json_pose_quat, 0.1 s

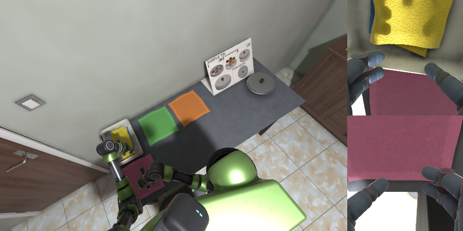R 293 104 888, 4 15 -99, 0 -99 -15, 42, tips 0 -30 145, 12 29 147, -12 29 147. L 538 154 880, 4 16 -99, -6 -98 -16, 50, tips 0 33 145, 12 -33 146, -12 -33 146. Base. Camera 72 -84 1980, 44 -15 -89, -50 -86 -10
{"right": {"position": [0.293, 0.104, 0.888], "rotation": [0.075, -0.997, 0.000, -0.020], "gripper": 0.042, "thumb": [0.000, -0.030, 0.145], "index": [0.012, 0.029, 0.147], "middle": [-0.012, 0.029, 0.147]}, "left": {"position": [0.538, 0.154, 0.880], "rotation": [0.082, -0.996, 0.032, -0.015], "gripper": 0.050, "thumb": [0.000, 0.033, 0.145], "index": [0.012, -0.033, 0.146], "middle": [-0.012, -0.033, 0.146]}, "base": [0.000, 0.000, 0.000]}

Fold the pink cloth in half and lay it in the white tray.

{"right": {"position": [0.291, 0.116, 0.885], "rotation": [0.067, -0.998, 0.000, -0.016], "thumb": [0.000, -0.031, 0.145], "middle": [-0.012, 0.029, 0.146]}, "left": {"position": [0.522, 0.150, 0.888], "rotation": [0.044, -0.999, 0.018, -0.018], "gripper": 0.043, "thumb": [0.000, 0.030, 0.145], "index": [0.012, -0.029, 0.146], "middle": [-0.012, -0.029, 0.146]}}
